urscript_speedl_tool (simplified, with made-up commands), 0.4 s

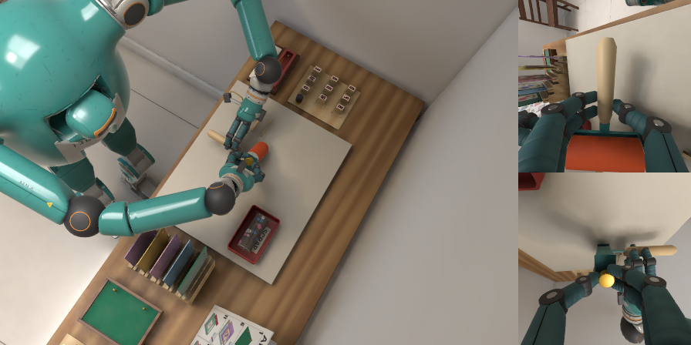R 67 1276 463, 32 71 63, -88 -4 48, 10, tips 0 -14 144, 12 12 145, -12 15 146. L 27 1336 535, -36 68 -64, 35 74 58, 15, tips 0 17 145, 12 -15 146, -12 -15 146. Base. Camera 1412, 7 94 32, 100 -7 0

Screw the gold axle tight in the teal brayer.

right: speedl(in_tool([-0.002, -0.001, 0.000, 0.01, 0.00, 2.07]), a=5)
right: rq_move(255)
right: set_thumb([0.000, -0.013, 0.008])
right: set_index([0.000, 0.009, 0.006])
right: set_middle([0.000, 0.008, 0.003])
left: speedl(in_tool([0.000, 0.000, 0.000, 0.00, 0.00, 0.00]), a=5)
left: rq_move(255)
left: set_thumb([0.000, 0.000, 0.000])
left: set_index([0.000, 0.000, 0.000])
left: set_middle([0.000, 0.000, 0.000])
set_base([0.000, 0.000, 0.000])
